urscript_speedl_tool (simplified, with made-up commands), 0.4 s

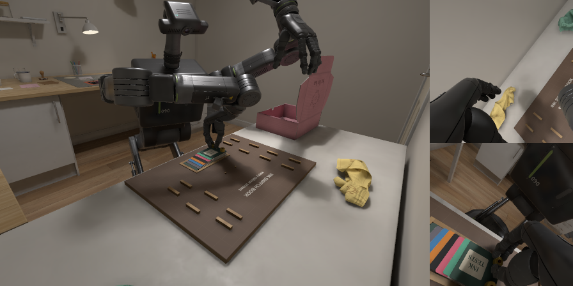R 9 316 685, 0 100 -1, -73 1 68, 9, tips 15 35 124, 24 56 126, 6 60 126, -10 40 66, -21 39 59. L 215 54 654, 0 100 0, -47 0 88, 96, tips 15 12 123, 21 -106 124, 4 -106 125, -13 -107 122, -28 -104 102. Camera 1121, 2 42 91, 100 -4 0

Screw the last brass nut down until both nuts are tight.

right: speedl(in_tool([0.002, 0.003, 0.001, -0.01, 0.03, 1.91]), a=5)
right: rq_move(255)
right: set_thumb([0.001, 0.014, -0.007])
right: set_index([-0.001, -0.006, -0.002])
right: set_middle([-0.002, -0.008, -0.003])
right: set_ring([0.000, 0.000, -0.013])
right: set_little([0.002, 0.002, -0.009])
left: speedl(in_tool([0.001, 0.000, 0.000, 0.00, 0.00, 0.00]), a=5)
left: rq_move(0)
left: set_thumb([0.000, 0.000, 0.000])
left: set_index([0.000, 0.000, 0.000])
left: set_middle([0.000, 0.000, 0.000])
left: set_ring([0.000, 0.000, 0.000])
left: set_little([0.000, 0.000, 0.000])
